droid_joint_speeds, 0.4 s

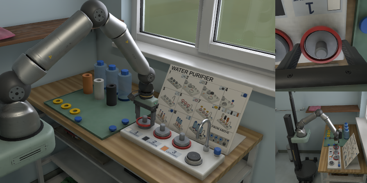R joints 12 49 -3 97 4 34 -18, 564 -137 62, 0 0 -100, -1 100 0, 80. Torso joints 574. Base. Camera -341 -938 765, 66 62 -42, 69 -72 2

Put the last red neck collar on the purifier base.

[0.01, 0.09, 0.01, -0.02, 0.00, -0.07, 0.00, 0.31, 0.000, 0.000, 0.000, 0.000]
